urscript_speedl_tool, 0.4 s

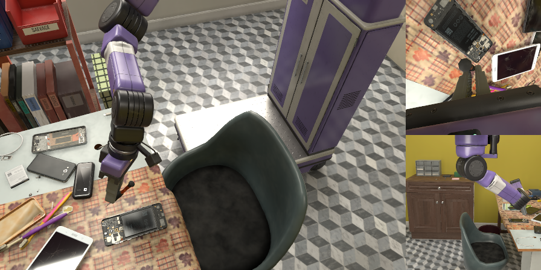R -215 735 403, -29 92 -26, -23 -33 -92, 10. Camera 826, 1 78 63, 100 -1 0

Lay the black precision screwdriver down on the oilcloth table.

speedl(in_tool([-0.027, -0.093, 0.007, -0.28, -0.65, -0.89]), a=5)
rq_move(254)
